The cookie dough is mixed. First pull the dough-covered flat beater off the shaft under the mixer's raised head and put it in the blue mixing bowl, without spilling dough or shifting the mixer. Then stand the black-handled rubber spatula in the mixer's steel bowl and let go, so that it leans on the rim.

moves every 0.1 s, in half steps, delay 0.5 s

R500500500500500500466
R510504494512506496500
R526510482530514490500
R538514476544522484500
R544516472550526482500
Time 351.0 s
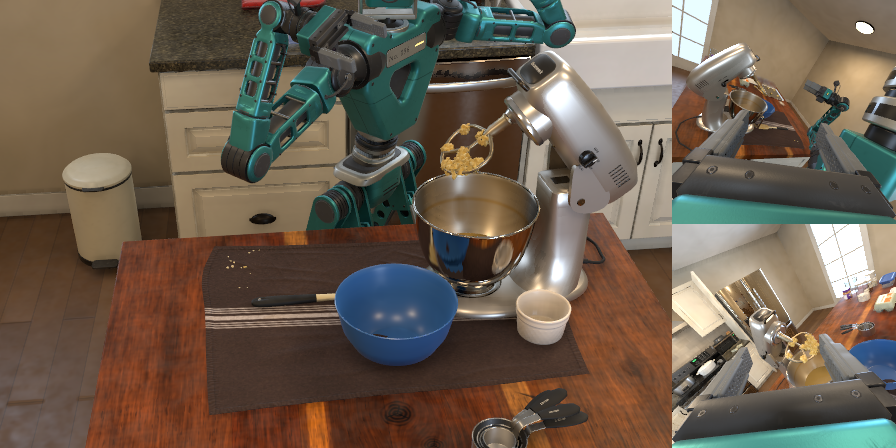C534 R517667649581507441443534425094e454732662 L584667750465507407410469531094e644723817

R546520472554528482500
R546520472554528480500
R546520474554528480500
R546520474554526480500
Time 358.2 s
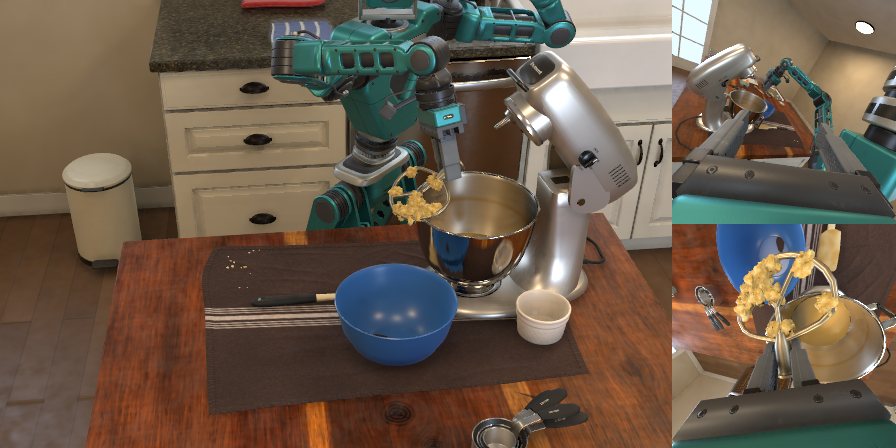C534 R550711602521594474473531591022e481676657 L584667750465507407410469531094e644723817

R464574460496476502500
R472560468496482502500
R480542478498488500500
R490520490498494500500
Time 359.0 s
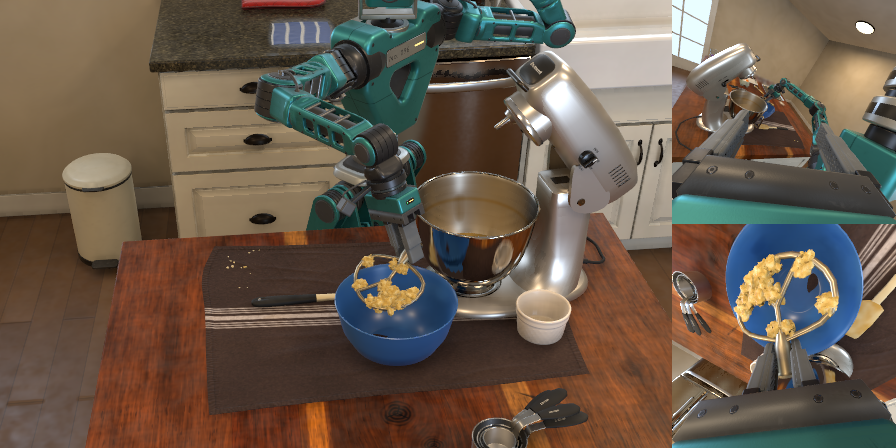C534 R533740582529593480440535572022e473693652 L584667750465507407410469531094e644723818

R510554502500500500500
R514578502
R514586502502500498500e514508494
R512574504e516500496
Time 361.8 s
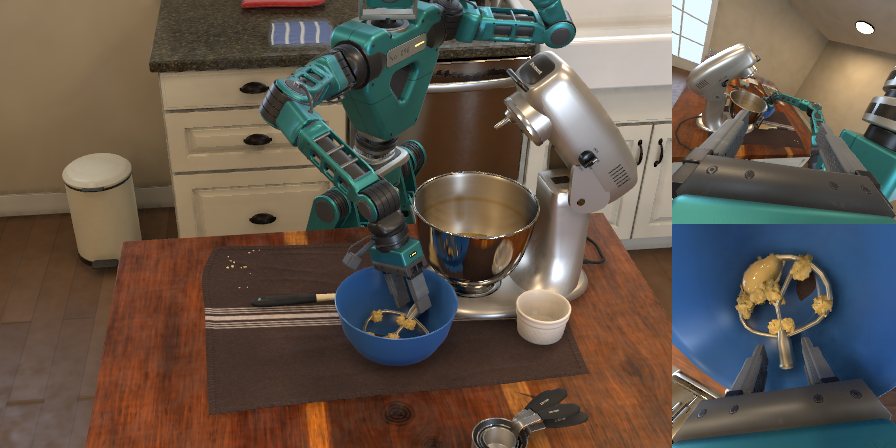C534 R536765583531593481440535572048e477696650 L584667750465507407410469531094e644723817

R396498529520518490500
R396512531520516490500
R400516531520516490500e460636524
R400520531520516490500e480620524
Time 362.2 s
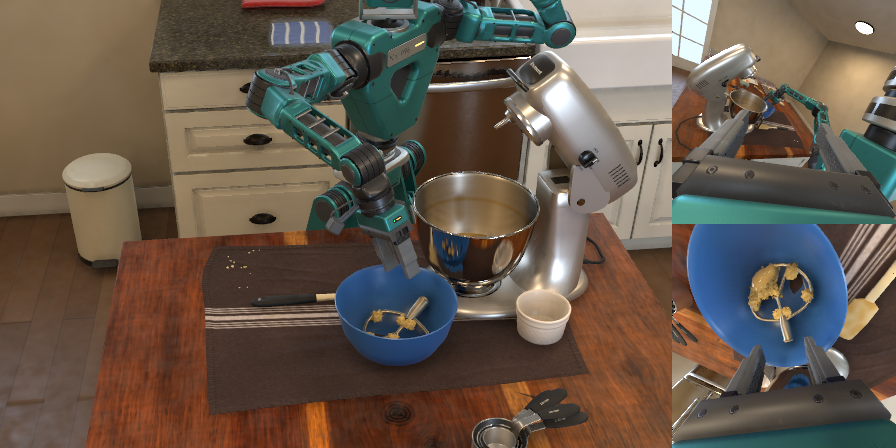C534 R528748587534593486448531580056e469692654 L584667750465507407410469532094e644723817

R394522531520518492500
R394524531518518492500
R396526531518518492500e478538530
R396528529520516492500e470510532
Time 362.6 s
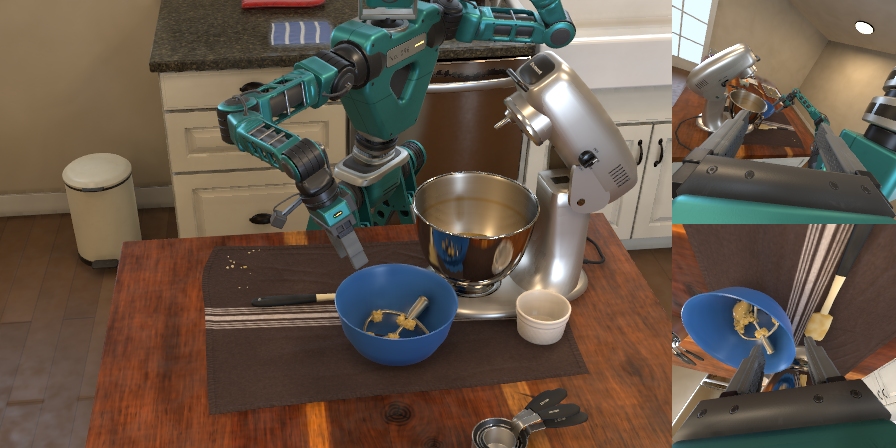C534 R506747593541591494461523589056e453709660 L584667750465507407410469532094e644723817

R400526527518516492500e468494528
R416520523514514494500e472488524
R436516517512510496500e478482520
R466508510506506498500
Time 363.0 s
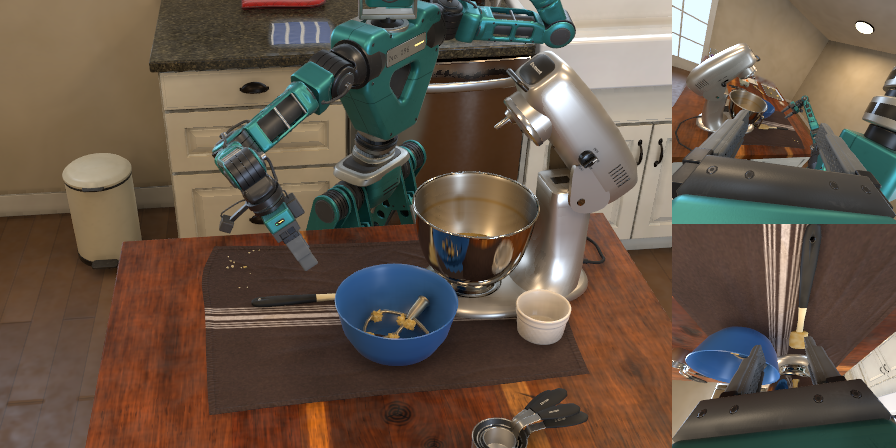C534 R484751599548588501475513596056e449731665 L584667750465507407410469532094e644723818

R490502502502502500500
hold
hold
R514522498500500496486e496502506
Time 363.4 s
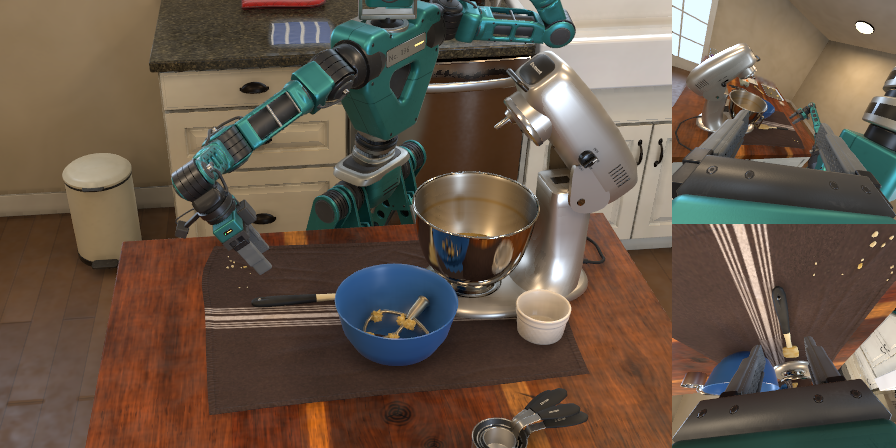C534 R465756605554584506486502599056e443731671 L584667750465507407410469531094e644723818

R532546498500500490500e494510508
R544566498502500486500e498520510
R550572498502498484500
R544562498502498486500
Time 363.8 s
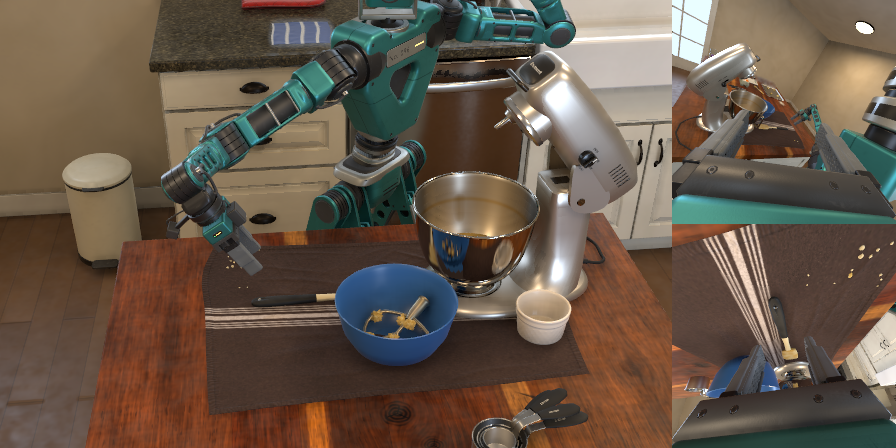C534 R462757606554584507488500599056e442730673 L584667750465507407410469531094e644723818

R532548500500500490500
R522540500
R516534500
R508520500
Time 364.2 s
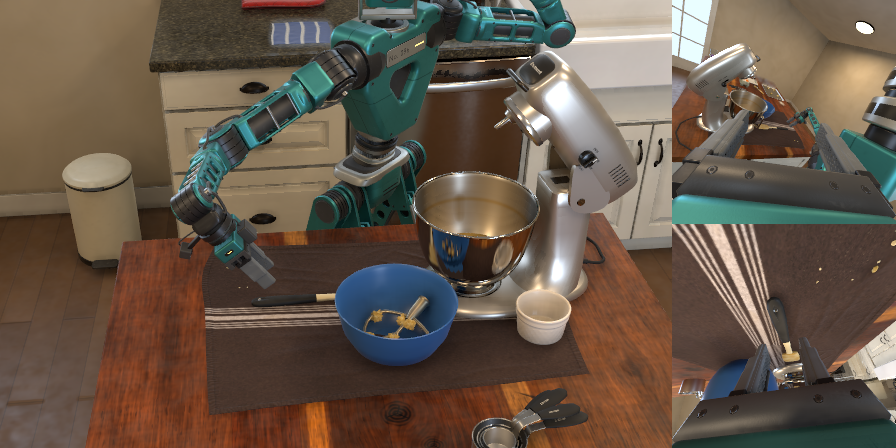C534 R469767605560579508488500599042e441732674 L584667750465507407410469531094e644723818

hold
hold
R500500500500500500490
R500500500500500500490
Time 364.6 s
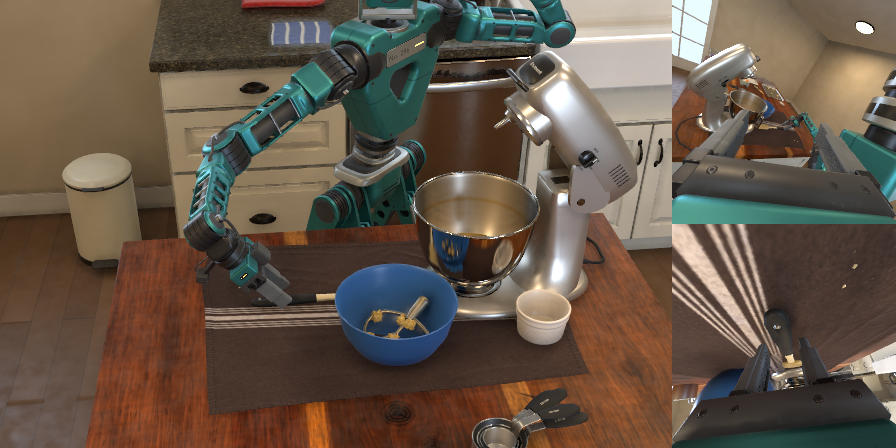C534 R476778605565576509487500599042e442736674 L584667750465507407410469531094e644723818

R500500500500500500490
R500500500500500500490
R500500500500500500490
R500500500500500500490
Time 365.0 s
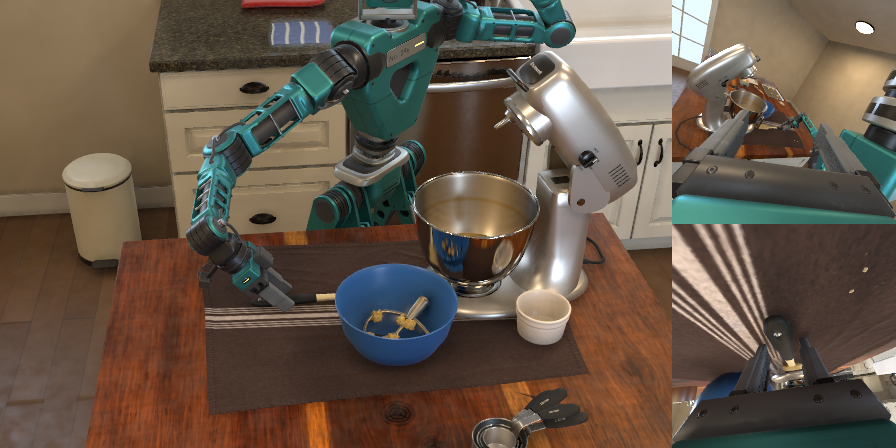C534 R476780605565576508487500599042e443737675 L584667750465507407410469531094e644723818

R500500500500500500490
R500500500500500500490
R500500500500500500490
R500500500500500500490
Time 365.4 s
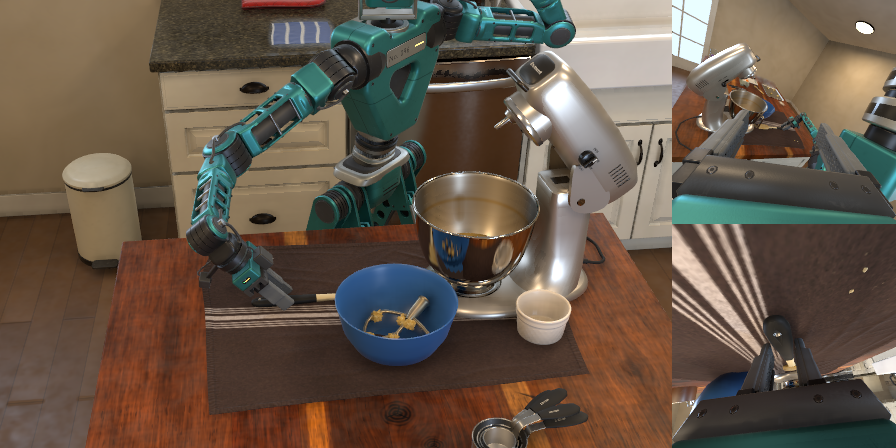C534 R476780605565576508487500599026e443737675 L584667750465507407410469531094e644723818

R500500500500500500491
R500500500500500500492
R500500500500500500492
R500496500500500500492
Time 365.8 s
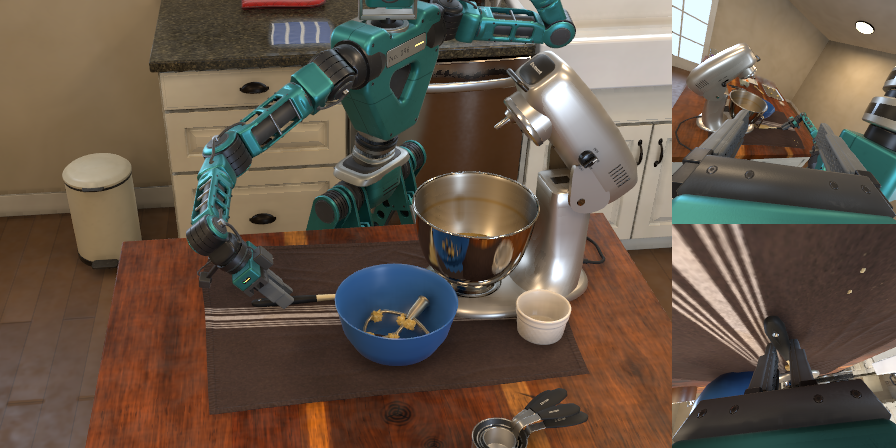C534 R476780606565576508487500599018e443737675 L584667750465507407410469531094e644723818

R500480506
R498460514
R498440522
R498426526
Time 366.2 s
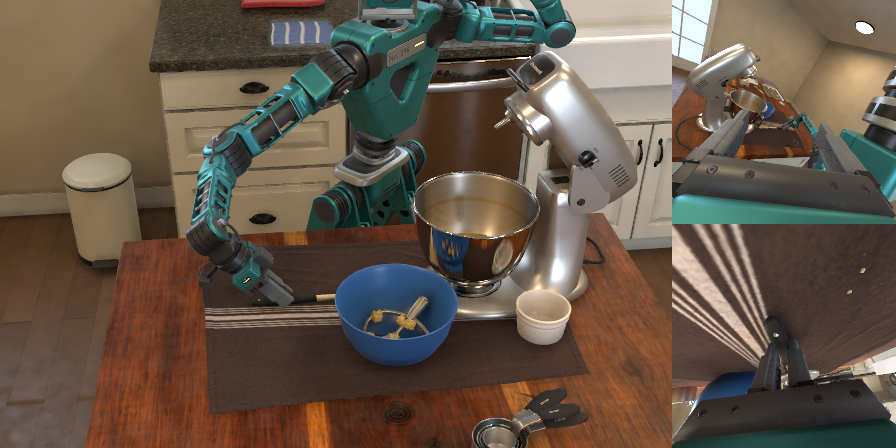C534 R476780606565576509487500599015e443737675 L584667750465507407410469531094e644723818

R498424528
R498430524
R500446518
R500464512
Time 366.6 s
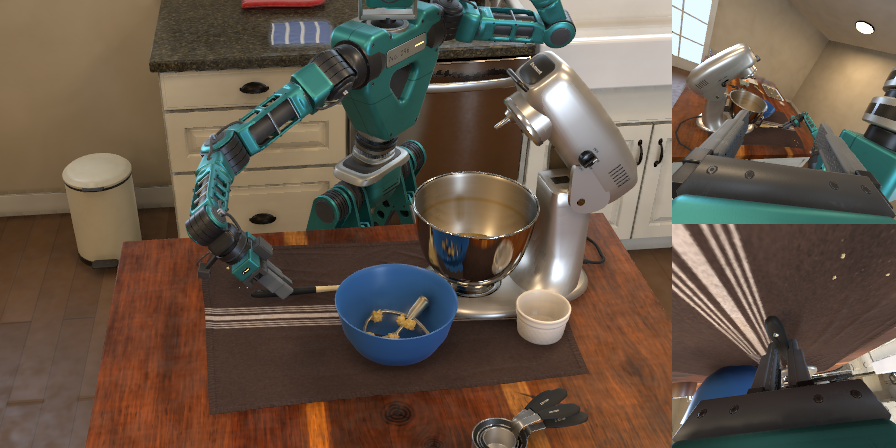C534 R476774608565576508487500599015e441737676 L584667750465507407410469531094e644723818

R500482506
hold
hold
hold
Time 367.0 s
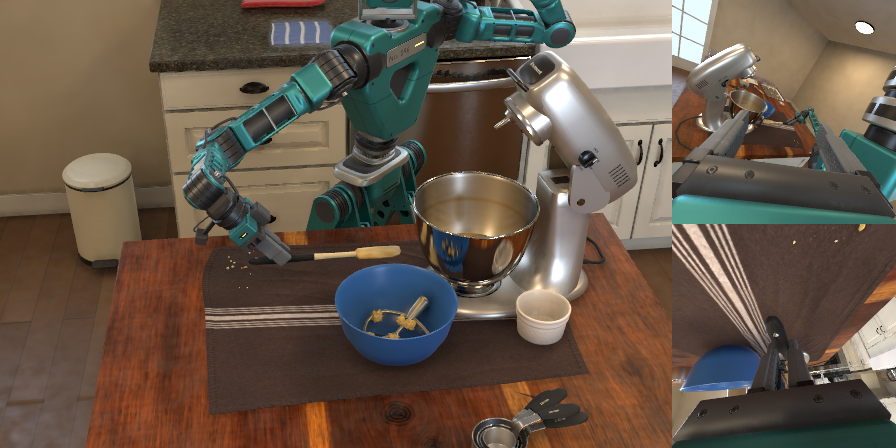C534 R476758613565576508487500599015e438736679 L584667750465507407410469531094e644723818

R500500500
R500496498
R496476480
R490450460
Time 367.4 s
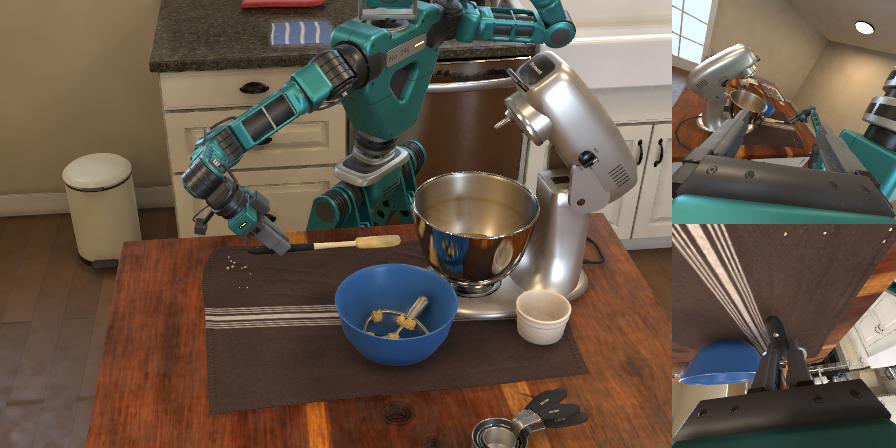C534 R476754614565576509487500599015e438736680 L584667750465507407410469531094e644723818

R490430446500500502500
R491418440500502504500
R495410440498502506500
R500410444498500508500
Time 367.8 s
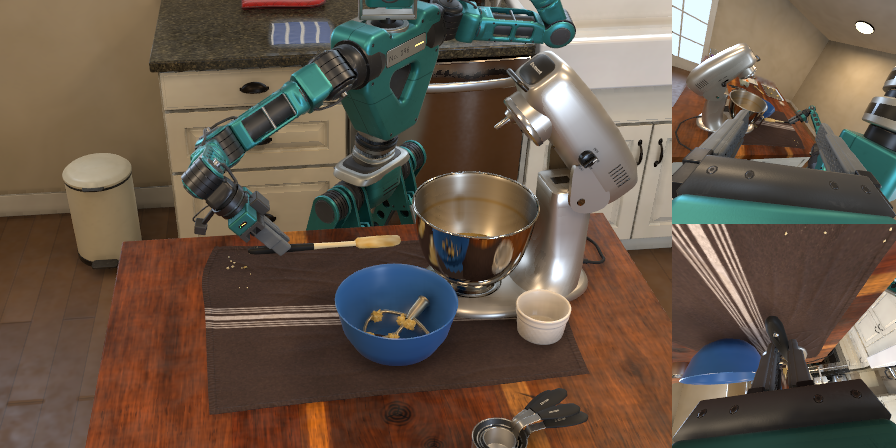C534 R475754614565576509487500599015e438736679 L584667750465507407410469531094e644723818

R510426460498500510500
R514442474500500508500
R512448482500500508500e546434482
R520446488498502510500e534438488
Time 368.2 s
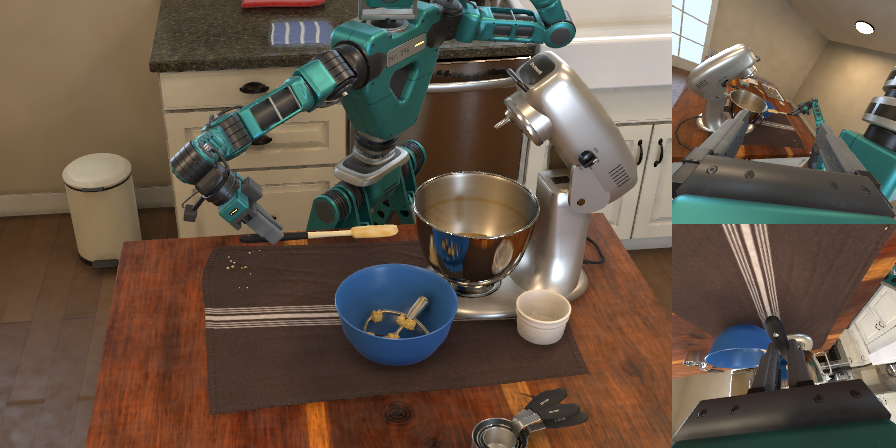C534 R473738602564577508488499599015e444722668 L584667750465507407410469531094e644723818

R538434502496502514500e510458504
R558432521498502520500e492474512
R570444539498502522500e478494514
R576460551498502522500e478500512
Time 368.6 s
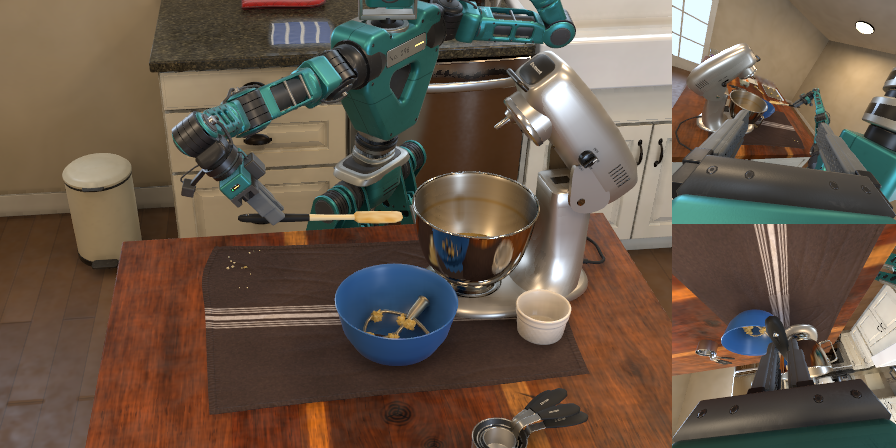C534 R475723594559580508487499599015e456704658 L584667750465507407410469531094e644723818

R580472555498502522500
R584482551498500524500
R580496541500500524500
R576508531500500522500
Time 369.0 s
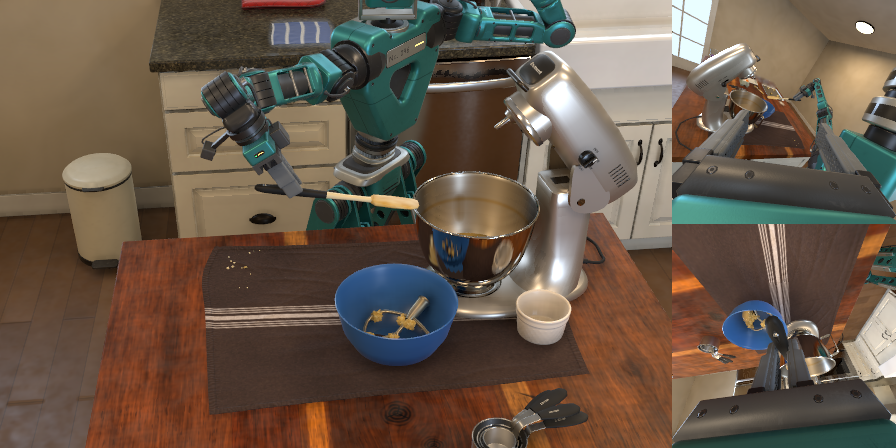C534 R485709596548588505489500599015e459694658 L584667750465507407410469531094e644723818

R572518523500500522500e526458502
R568526517498500522500e534450500
R564530511498500522500e542456498
R564534507498500522500
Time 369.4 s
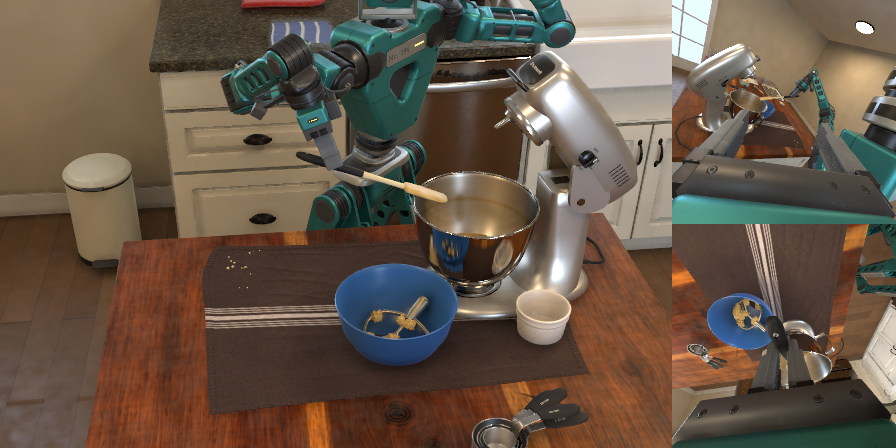C534 R502703607531595502490501600015e457692660 L584667750465507407410469531094e644723818

R564536505498500522500
R562538507498500522500
R558538507498500520500
R550536504498500518500
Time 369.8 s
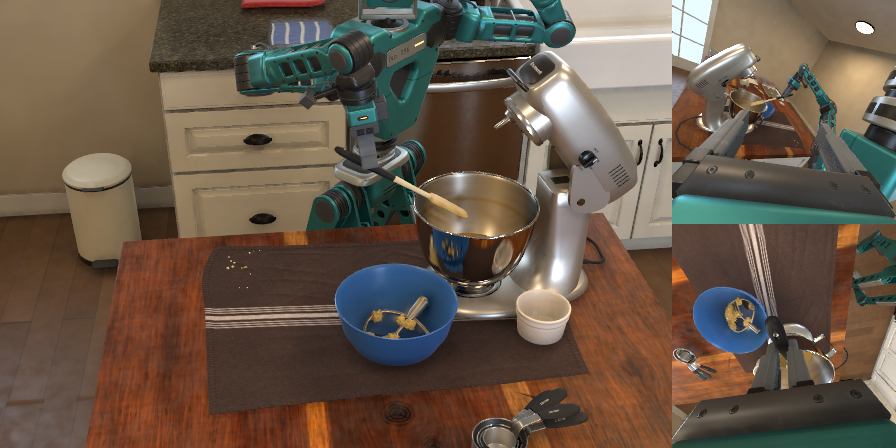C534 R517708611513599501490500600015e463683660 L584667750465507407410469531094e644723818

R532534502498500510500
R516534500500500504500
R502534500
R498532500500500498500
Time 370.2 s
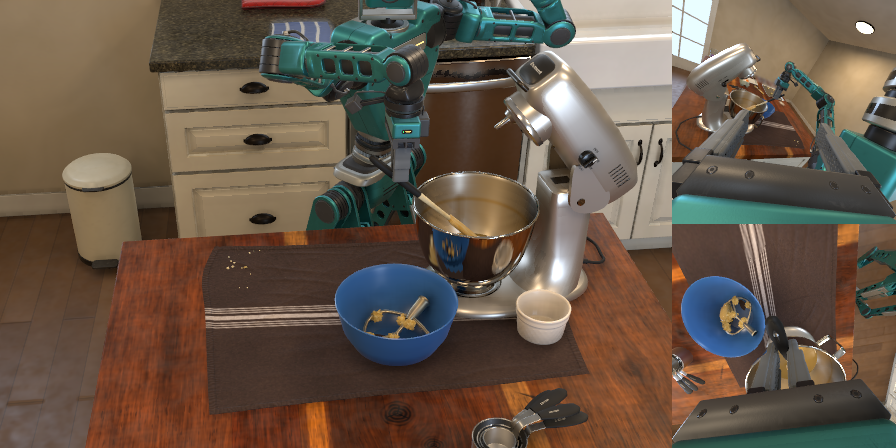C534 R531716613495600500491500600015e476676659 L584667750465507407410469531094e644723818

R498518500
hold
hold
hold
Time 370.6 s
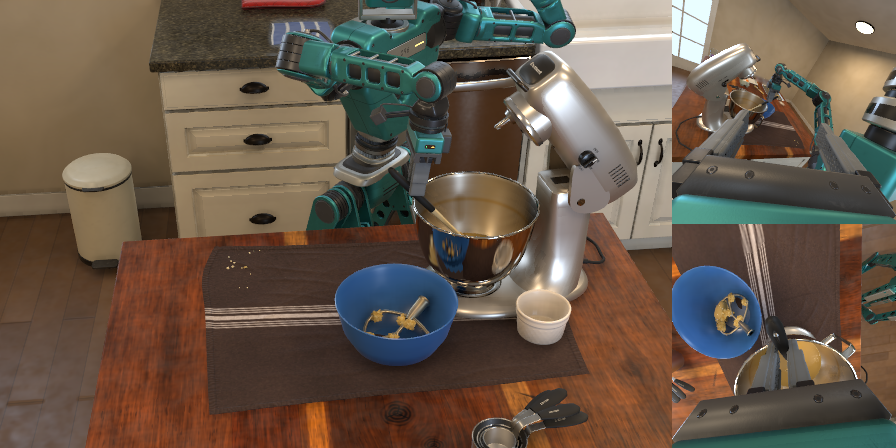C534 R537724613488599499491500600015e484674657 L584667750465507407410469531094e644723818

R498502500
hold
hold
hold
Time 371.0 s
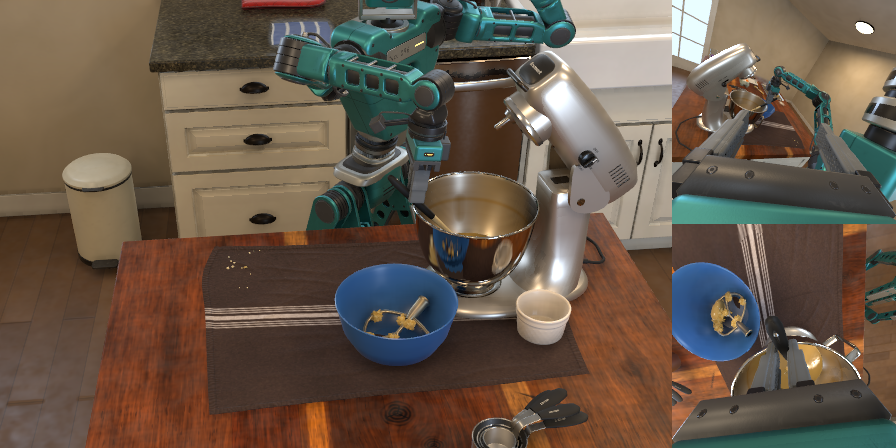C534 R537727613489599499491500600015e483675657 L584667750465507407410469531094e644723818

hold
hold
hold
R498502500500500502537
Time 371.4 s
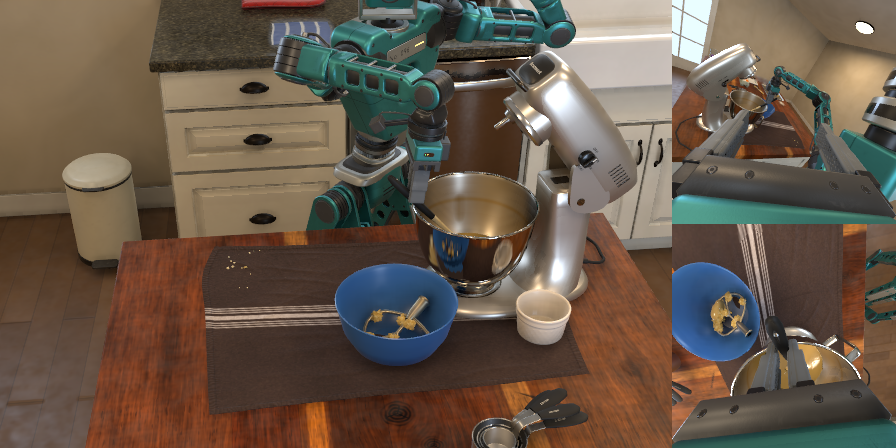C534 R537727613489599499491500600015e483675657 L584667750465507407410469531094e644723818

hold
hold
hold
hold
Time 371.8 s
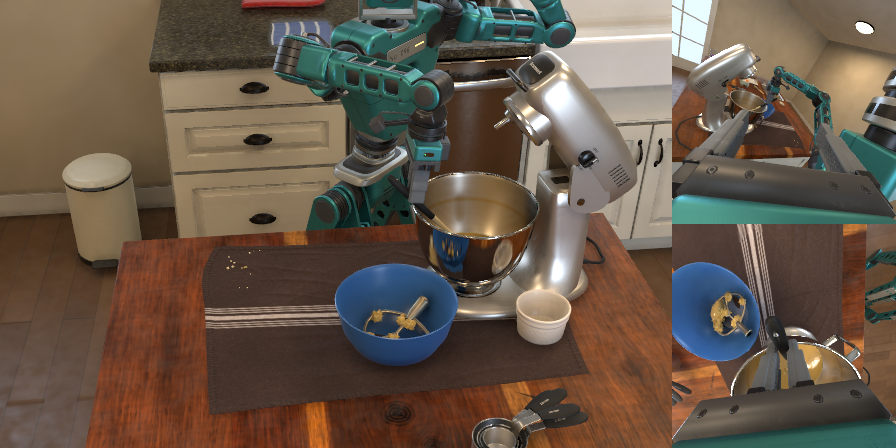C534 R537727613490599499491500600015e483675657 L584667750465507407410469531094e644723818

hold
hold
hold
R500488500
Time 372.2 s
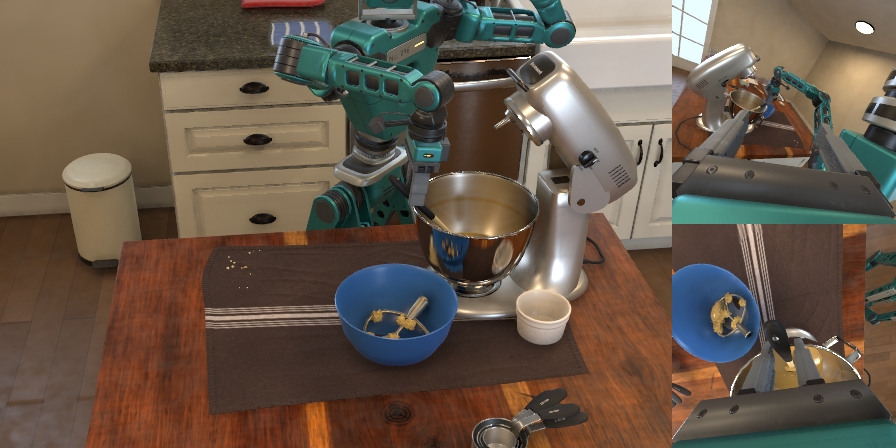C534 R537727613489599499491500600034e483675657 L584667750465507407410469531094e644723818

R500460500
R492432498500500500540e504484508
R472414498500500500540e496482512
R456410496500500500540
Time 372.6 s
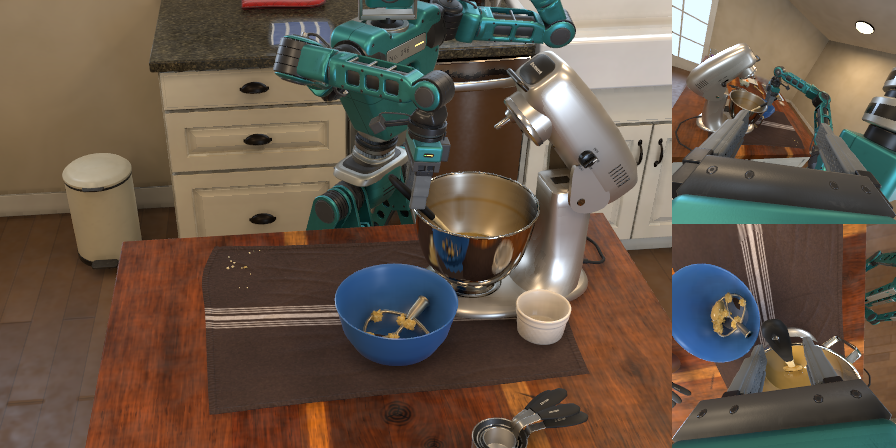C534 R537727613489599499491500600052e483675657 L584667750465507407410469531094e644723818

R444412496500500500534e488470524
R446426496e490470522
R458444496
R474466496
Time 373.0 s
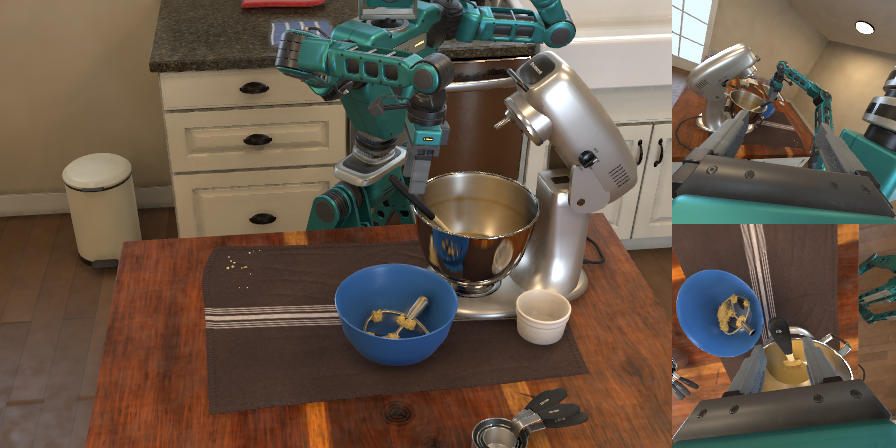C534 R536716613489599499490500600055e484673658 L584667750465507407410469531094e644723818

R490486498
hold
hold
hold
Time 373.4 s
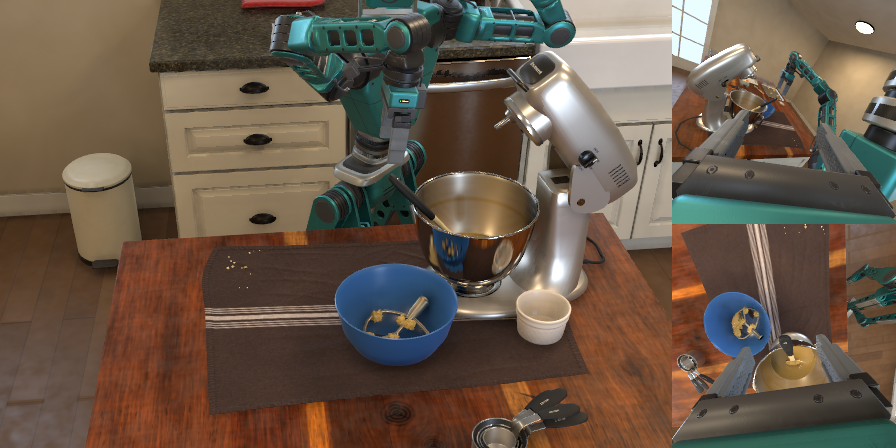C534 R524699612489599499491500600091e481667662 L584667750465507407410469531094e644723818

hold
hold
hold
hold
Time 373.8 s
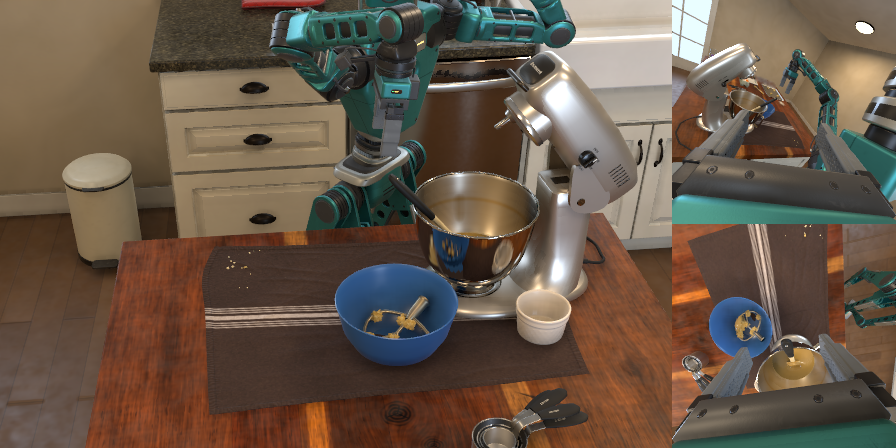C534 R522696612489599499491500600094e481666663 L584667750465507407410469531094e644723818

hold
R500500498
hold
hold
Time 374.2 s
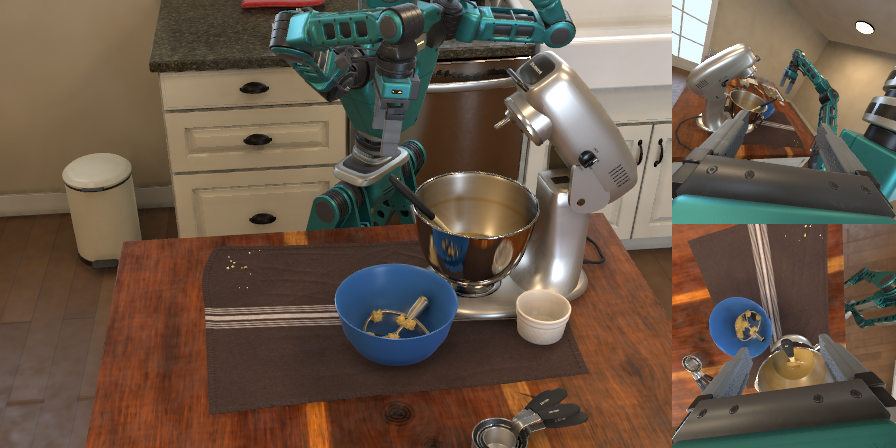C534 R522696612489599499491500600094e481666663 L584667750465507407410469531094e644723818

hold
hold
hold
hold
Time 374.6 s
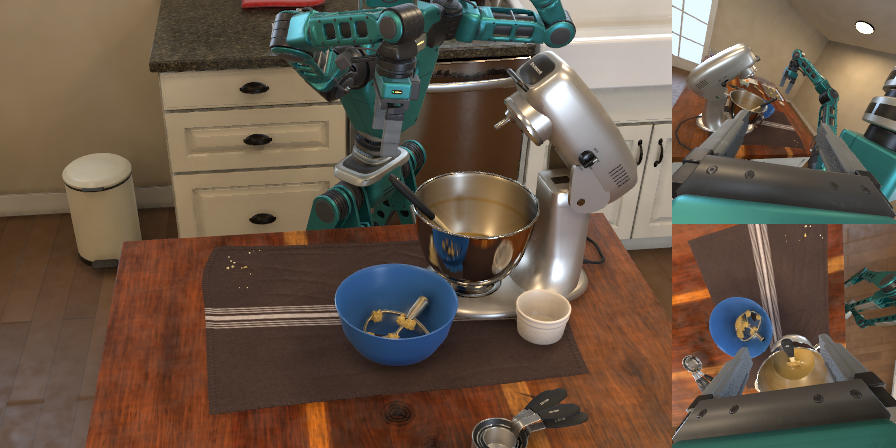C534 R522696612489599499491500600094e481666663 L584667750465507407410469531094e644723818

hold
hold
hold
hold
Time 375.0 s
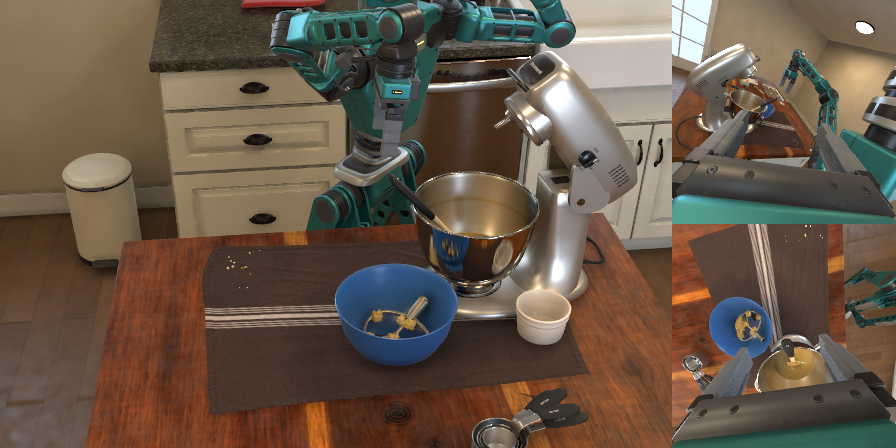C534 R522696612489599499491500600094e482666663 L584667750465507407410469531094e644723818

hold
hold
hold
hold
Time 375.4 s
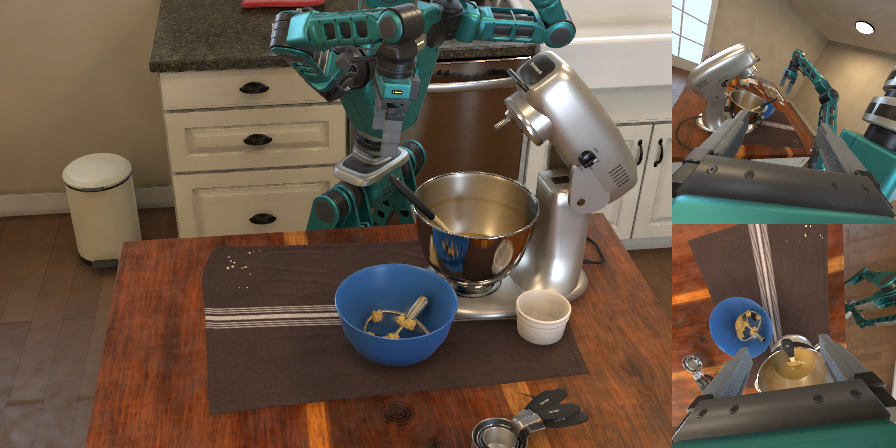C534 R522696612489599499491500600094e482666663 L584667750465507407410469531094e644723818

done
